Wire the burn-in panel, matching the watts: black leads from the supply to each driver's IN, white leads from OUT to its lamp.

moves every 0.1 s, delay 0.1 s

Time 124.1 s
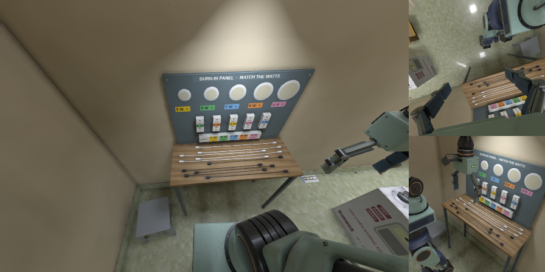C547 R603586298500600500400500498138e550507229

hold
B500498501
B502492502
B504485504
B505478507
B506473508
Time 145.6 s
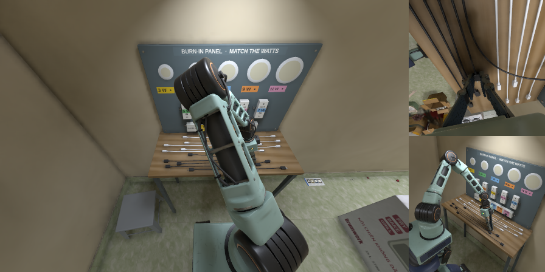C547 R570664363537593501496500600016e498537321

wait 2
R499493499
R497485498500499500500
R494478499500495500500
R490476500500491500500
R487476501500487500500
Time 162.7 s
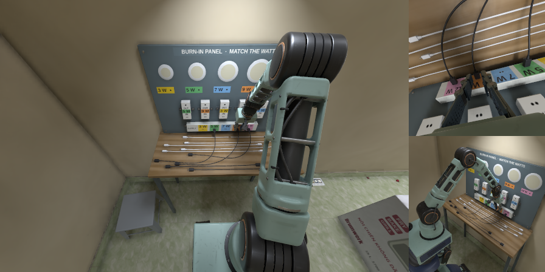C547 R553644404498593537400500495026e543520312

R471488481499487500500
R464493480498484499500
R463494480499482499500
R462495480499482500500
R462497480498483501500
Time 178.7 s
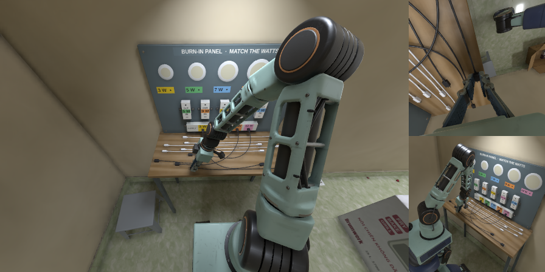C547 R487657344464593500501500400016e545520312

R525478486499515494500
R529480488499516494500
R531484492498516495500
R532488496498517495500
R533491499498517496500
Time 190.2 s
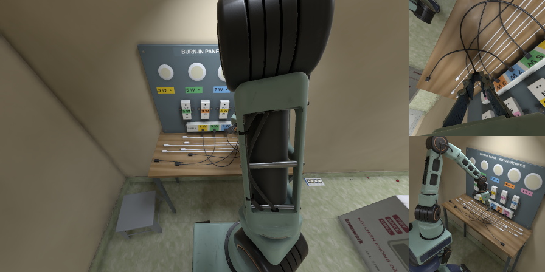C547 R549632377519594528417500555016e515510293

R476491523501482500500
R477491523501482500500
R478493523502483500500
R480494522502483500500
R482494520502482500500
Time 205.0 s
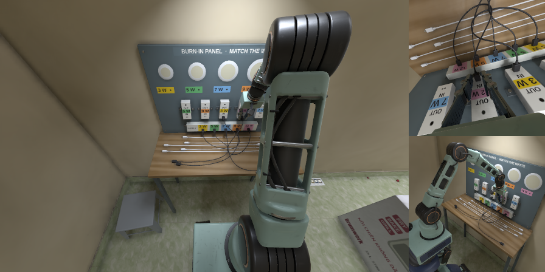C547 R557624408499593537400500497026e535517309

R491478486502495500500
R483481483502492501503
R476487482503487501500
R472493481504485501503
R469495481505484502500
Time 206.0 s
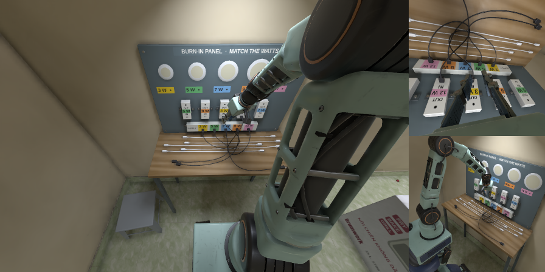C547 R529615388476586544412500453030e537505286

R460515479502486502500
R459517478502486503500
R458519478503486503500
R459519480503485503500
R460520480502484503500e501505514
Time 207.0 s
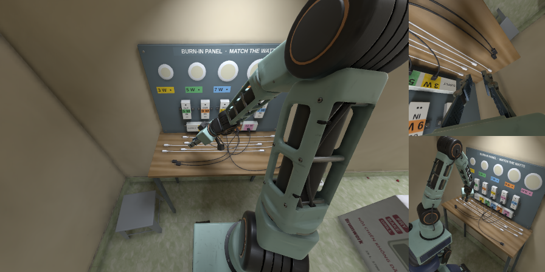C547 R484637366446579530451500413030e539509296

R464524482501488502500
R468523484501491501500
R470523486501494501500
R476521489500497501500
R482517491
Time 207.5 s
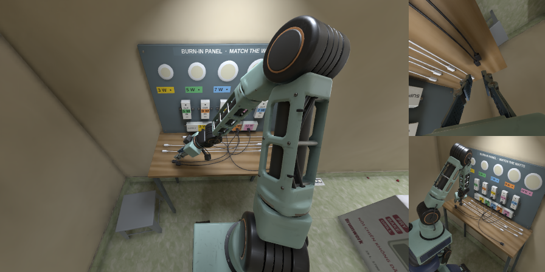C547 R465650357439577521467500406030e540519312

R490510495501499500500e483504506
R496504498e489500501
R500500500500500500500
hold
hold
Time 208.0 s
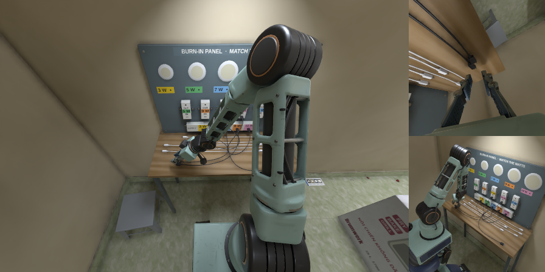C547 R461654356439576521468500405030e534522316

R495502500499500497496
R489505500497500494484e488500500
R486506499497500492500e487501502
R487506500497501492500e487501502
R488505501497501492500e475499496
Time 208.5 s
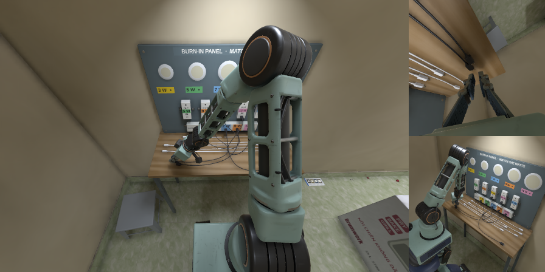C547 R457656355446582518468500405014e531522316

R487506501498501492493
R486506500498501491500
R485507500497501491500
R487508500497501492495
R492511500498501494500
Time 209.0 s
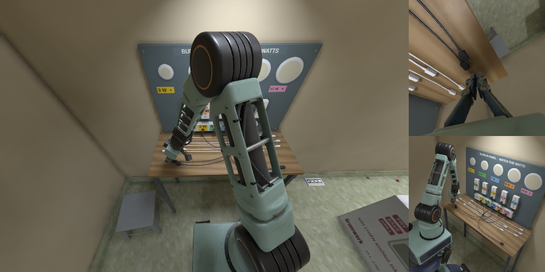C547 R449660356460591514467500406002e508521310

R496512500499501496500
R498510500
R500506501500500500527
R501503505
R501501508500500500540
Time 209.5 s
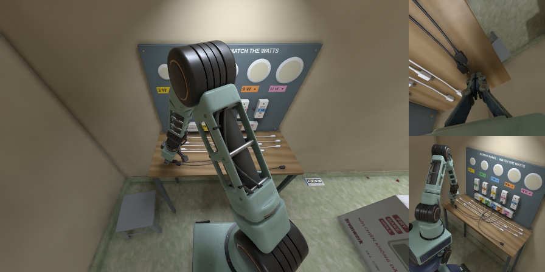C547 R448664356464593513466500406005e498525308

R500500508500500500540
R500500506500500500530
R500500504
hold
hold
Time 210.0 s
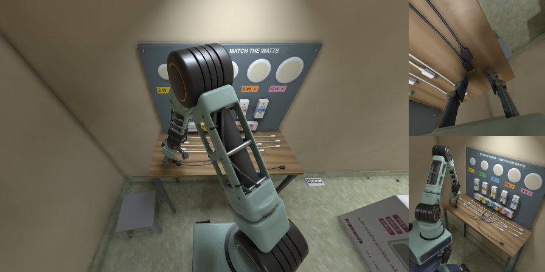C547 R448665360464593512466500406053e498526310

R501500500500500500481
hold
hold
hold
hold
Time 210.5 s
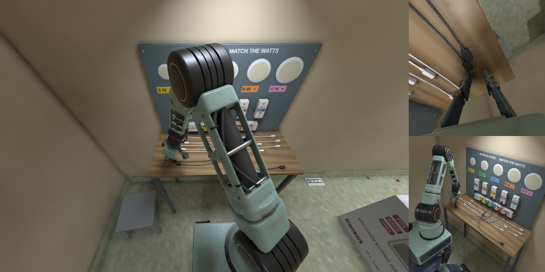C547 R448665360464593512466500406034e498526310

hold
R501500500
R505500499
R509500499
R513500499
R516500499
R517500499
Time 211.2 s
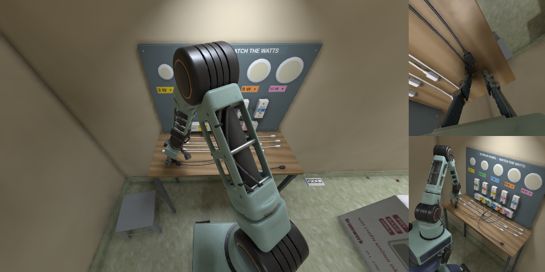C547 R452665359465593513466500406034e501525311

R515500499
R512500499
R507500500
R504500500
hold
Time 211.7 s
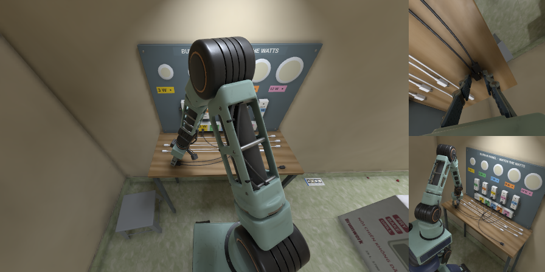C547 R459665359464593513466500406034e507524312

hold
R500500500500500500474
hold
hold
hold
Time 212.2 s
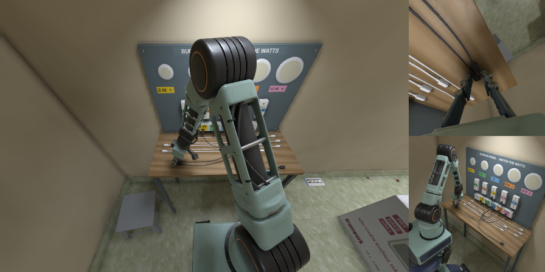C547 R459664359464593513466500406028e507524312

hold
hold
hold
hold
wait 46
R500500500500500500510
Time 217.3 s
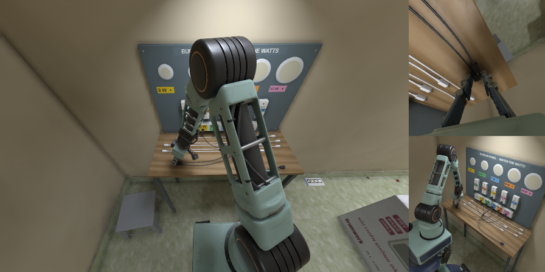C547 R459664359464593512466500406027e507524312

R500500500500500500507
hold
hold
R499499500
R498494501
R497488501
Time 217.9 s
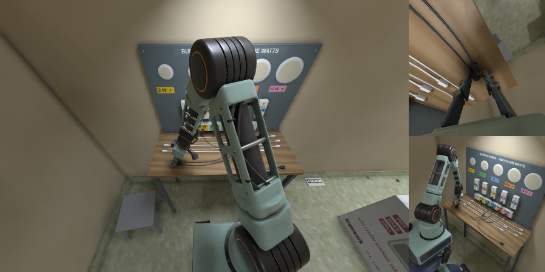C547 R459664359464593512466500406034e507524312

R495482501
R494480502
R495483502
R497488501
R498494501
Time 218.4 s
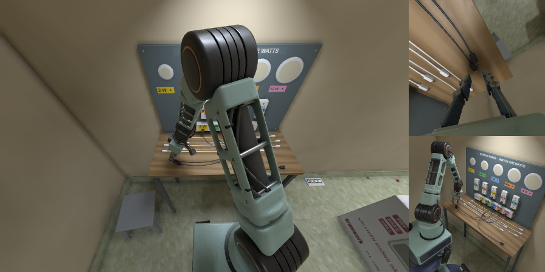C547 R457655360464593513466500406034e504519304

hold
hold
hold
R500503500500496500497
R500507501500492500500
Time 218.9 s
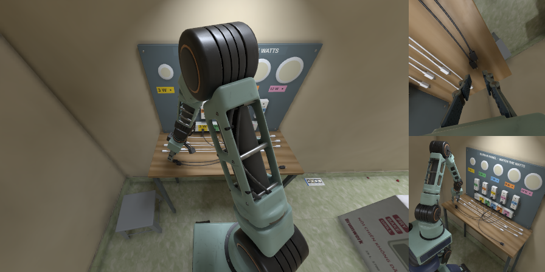C547 R456654360464593512467500406034e504519304

R500511502500488500494
R499513501500485500495
R499515500500487500500
R499515501500491500500
R499513500
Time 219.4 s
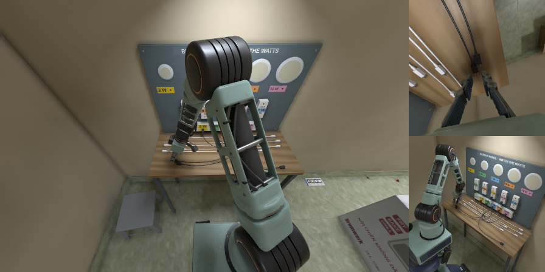C547 R456661360463593504489500401026e505524311

R500510501
R501505504
R501501509500500500497
R501500511
R502500510
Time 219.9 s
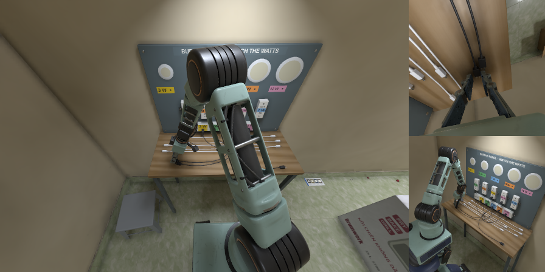C547 R456664363463593503491500400023e505527315

R509500505
R515500501e508497501
R511500499e506497500
Re502499500
R501500500
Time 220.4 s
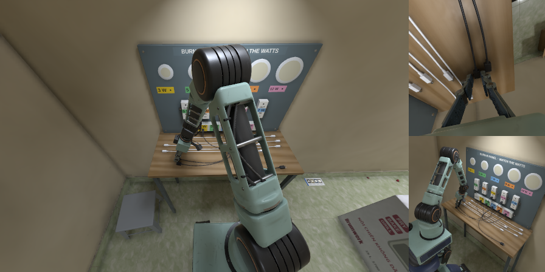C547 R461665364463593503491500400023e507528317

R500500500501500500485
R500500500
R500500500500500500500
hold
hold
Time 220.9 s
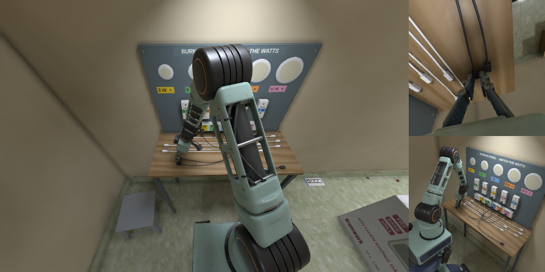C547 R461665364463593503491500400016e507527317

hold
R500500500500500500511
hold
hold
hold
R503500500
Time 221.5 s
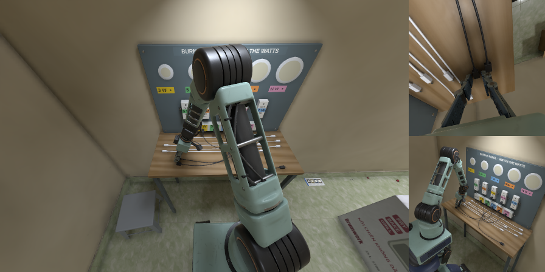C547 R461665364463593503491500400027e507527317

R508500500
R509500499500500500481
R505500499
hold
hold
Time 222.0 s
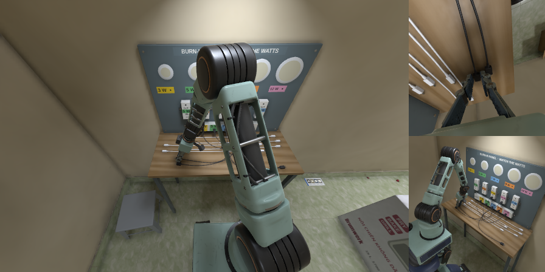C547 R464665364463593503491500400017e509527317

hold
hold
hold
hold
R500492500
R501484500500501500500
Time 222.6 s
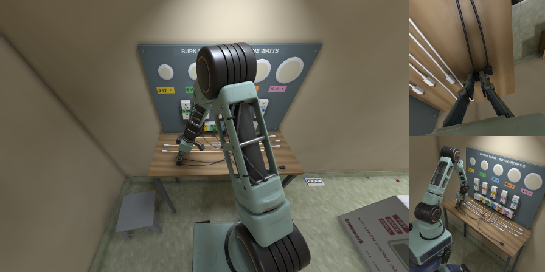C547 R464664364463593503491500400016e509527317

R503476501500505500500
R503473504500509500500
R504473507499514499500e494485477
R505475509499517499500e493486477
R505479511500518500500e495489481
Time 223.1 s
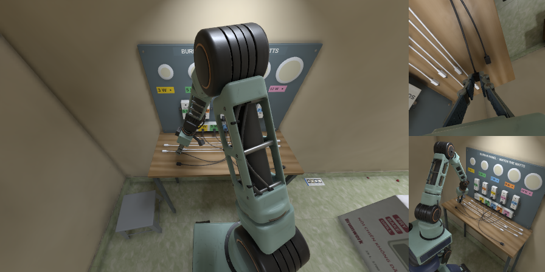C547 R466651367464593509474500403016e509519307

R505481513500518500500
R504481514500519500500
R504481515501519500500
R504482515501519500500
R504484515500519500500
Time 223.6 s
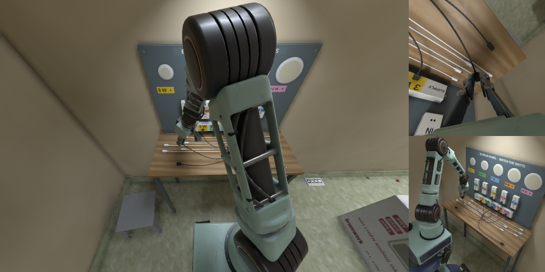C547 R469639375470593523439500421016e505514296

R504485515500518500500
R505486516501518500500
R505487517501519500500
R504489516500519500500
R503489517500519500500
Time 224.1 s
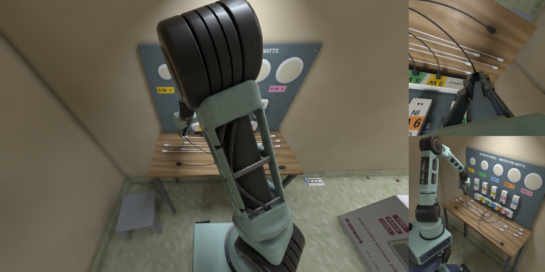C547 R471632383479593531417500444016e501514292

R504491517500518500500
R504492517500519500500
R504492517500519500500
R503493516501519500500e476513497
R503495515500518500500
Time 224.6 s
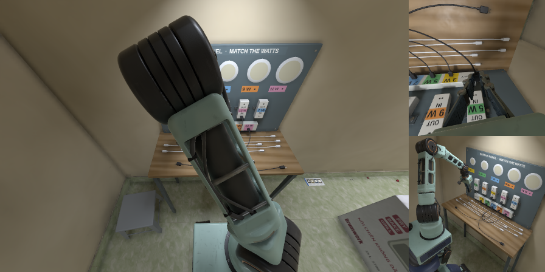C547 R473627392491593536403500477016e491518291

R502496515500515500500
R501498516500511500500
R500500515500506500500
R500500514
R501500508
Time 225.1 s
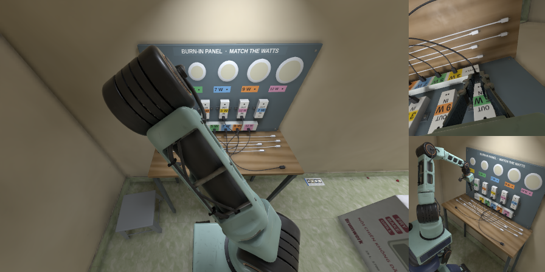C547 R474626400499593537400500498016e482525293

R500500502
hold
hold
R501500504
R501500507
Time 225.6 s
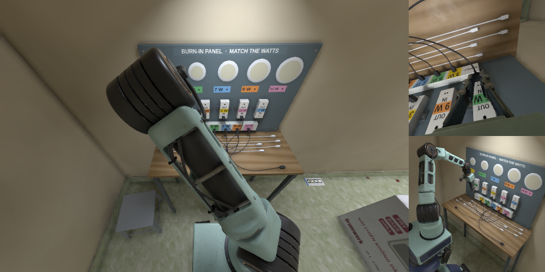C547 R474625402499593537400500498016e482526295

R500501509
R500500509
R500500509
R500500509
R499500509
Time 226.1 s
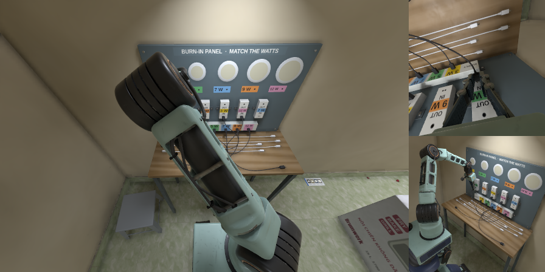C547 R474626406499593537400500498016e482528299

hold
hold
R500500509
R500500512
R499500514
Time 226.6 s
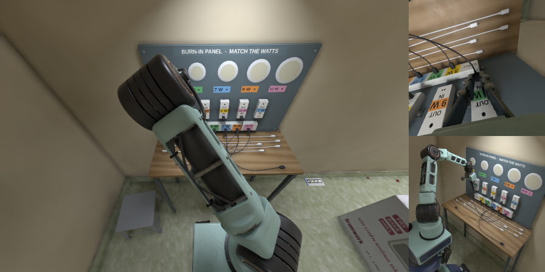C547 R474625407499593536400500498016e482529300

R499500516
hold
hold
hold
R500500511
R500500505
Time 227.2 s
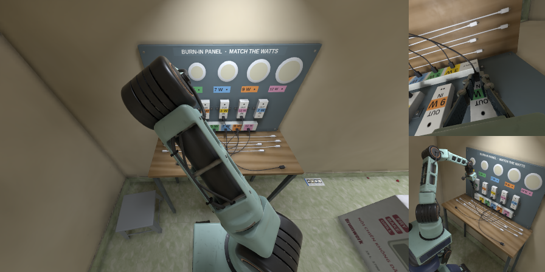C547 R474625408499594535400500498016e482531302

R500500499
R500500498
hold
hold
R500500499500500500510
hold
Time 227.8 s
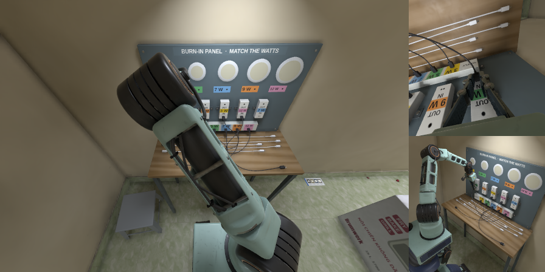C547 R474626407499593538400500497016e482529299

hold
hold
R500495498
R500487495
R500481490500498500500
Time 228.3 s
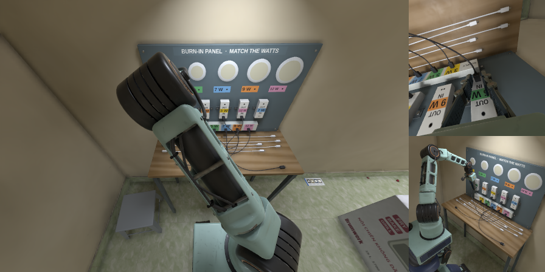C547 R474624406499593538400500497026e483527297

R498479484500495500500e506485483
R496482479500491500500
R493488475500487500500
R493495474499485499500
R493499473499484499500
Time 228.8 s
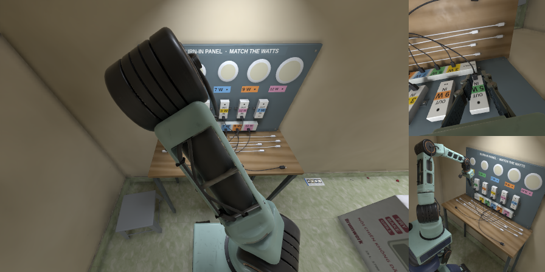C547 R472616397493592537401499484026e488519289

R492506470499483500500
R493512467499482500500
R494519466499482500500
R495526466500483500500
R496531467500483500500
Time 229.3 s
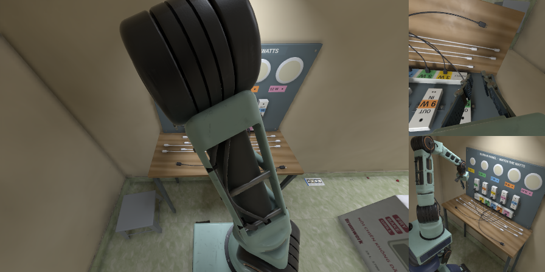C547 R468620380483593533412500453026e498511283

R495535469499483500500
R496537472499483500500e506502513
R497538474500483501500e506504517
R497536477500483501500e509506523
R498533482500483500500e510508527
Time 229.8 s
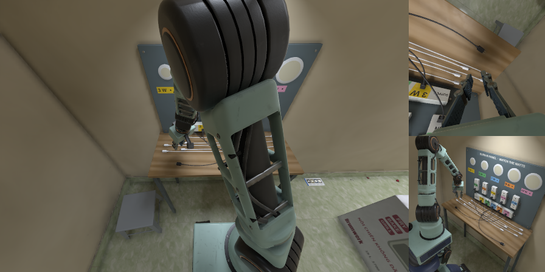C547 R466640363473593526432500427026e504511288

R499529486500484500500e510509526
R499522489500488500500
R499513493500492500500
hold
hold
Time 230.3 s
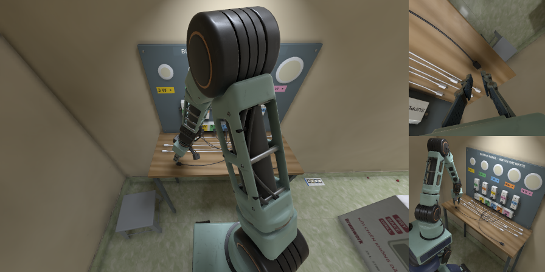C547 R465654356467593519452500413026e508515300

hold
R501506499500498500503
R502512498500495500505
R502517497500493500500
R502518497500493501500
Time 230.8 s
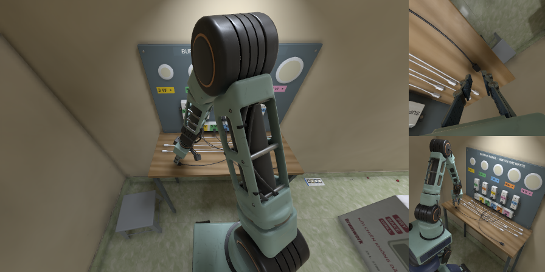C547 R465657355467593517456500410031e509516303

R502517498
R501514499500499500500
R500507499
R500502500
hold
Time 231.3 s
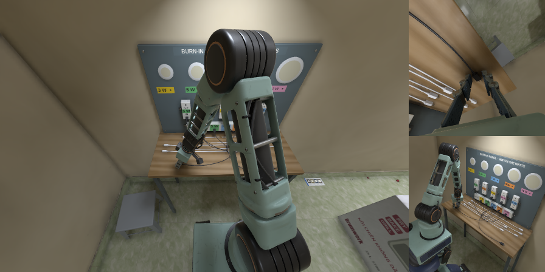C547 R466664354465593515461500408031e514521312

R500500500500500500477
hold
hold
hold
hold
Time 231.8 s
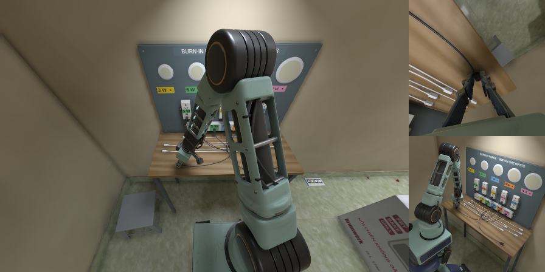C547 R466664354465593515461500408016e514521312

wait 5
R499501501
hold
hold
hold
R501494501
R502486501
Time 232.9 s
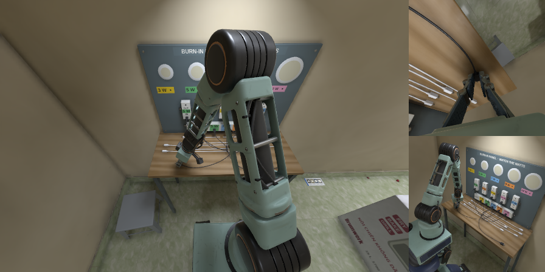C547 R466664355465593515461500408016e513521311

R506476502499504500500
R509469504499508499500
R511465505499512499500
R513465506500516499500
R514466508500517499500
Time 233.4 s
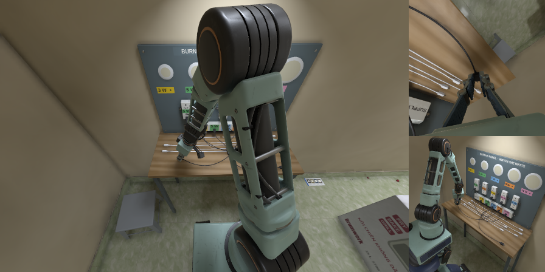C547 R470650356467593518451499413016e511513298

R515468510500518499500
R516472513500518500500
R517474515500517500500
R519476518501517500500
R519480520502517501500
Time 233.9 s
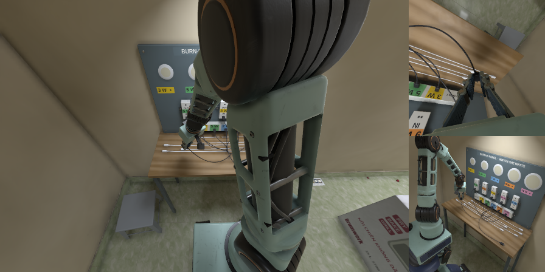C547 R478633362475593527426500433016e512507283

R519483521502517501500e497499493
R520485523502518501500e493500496
R520489524501518500500
R520493526500517500500
R519497528499517500500
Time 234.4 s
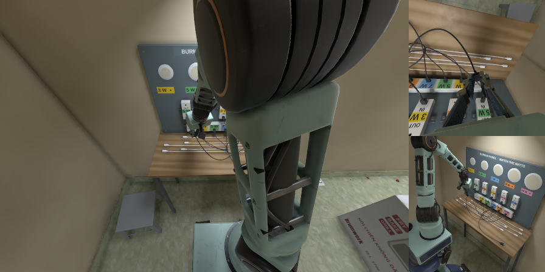C547 R489624374484592537408500461016e510506280

R518500530499517499500
R517503532499516499500
R515505534499514500500
R511505533500510500500
R508504530500507500500
